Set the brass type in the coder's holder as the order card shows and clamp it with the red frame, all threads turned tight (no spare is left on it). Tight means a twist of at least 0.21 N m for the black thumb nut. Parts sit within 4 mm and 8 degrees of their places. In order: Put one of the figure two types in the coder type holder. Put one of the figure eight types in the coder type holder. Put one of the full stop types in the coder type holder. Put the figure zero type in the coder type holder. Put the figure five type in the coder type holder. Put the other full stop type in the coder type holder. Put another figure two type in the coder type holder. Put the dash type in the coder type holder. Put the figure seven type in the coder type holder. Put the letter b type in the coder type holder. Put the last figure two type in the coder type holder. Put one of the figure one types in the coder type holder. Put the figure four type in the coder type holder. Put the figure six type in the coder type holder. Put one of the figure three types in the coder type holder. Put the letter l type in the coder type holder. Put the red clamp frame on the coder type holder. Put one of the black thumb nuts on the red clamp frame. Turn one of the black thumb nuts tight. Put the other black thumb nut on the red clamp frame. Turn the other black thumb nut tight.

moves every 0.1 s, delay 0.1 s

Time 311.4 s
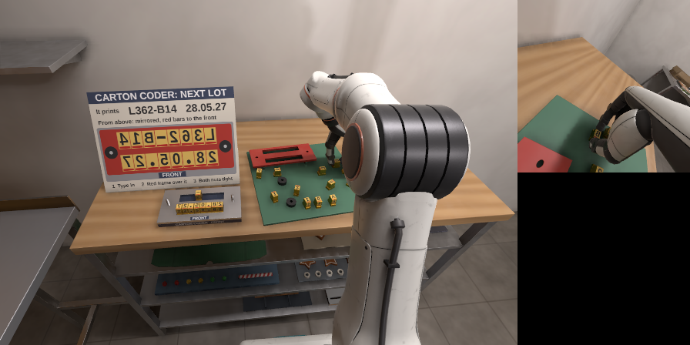C543 R567639412496600500599504512010t528537677i529573675m509562605r486557594l469556587e533544304

hold
hold
R500489499
R498477499500499500500
R488469496501496501500
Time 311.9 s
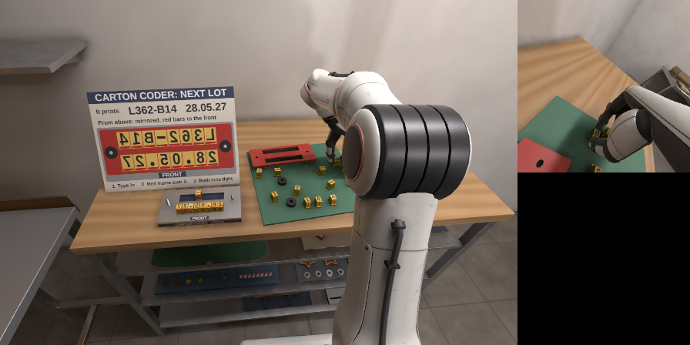C543 R566636412496600500599504512010t530537678i531572675m509562605r486557594l469556587e533544304

R475470492500492501500
R462477488499488501500
R454486486499485502500
R451493485499483502500
R450495485499481503500
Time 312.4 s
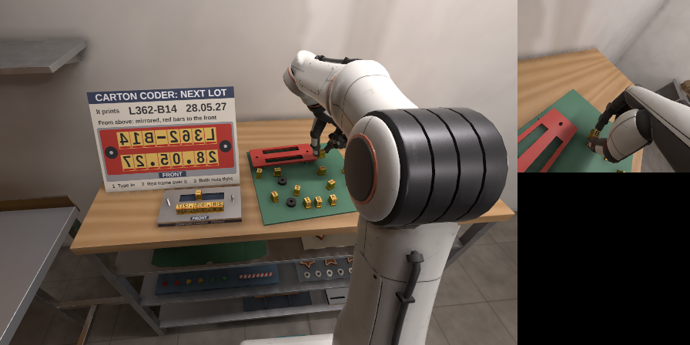C543 R545624406495600498593506535010t530537678i531572675m509562605r486557594l469556587e530538290

R451496486499481503500
R453497486499482503500
R454498486499482503500
R456498487499482503500
R457498488499482503500
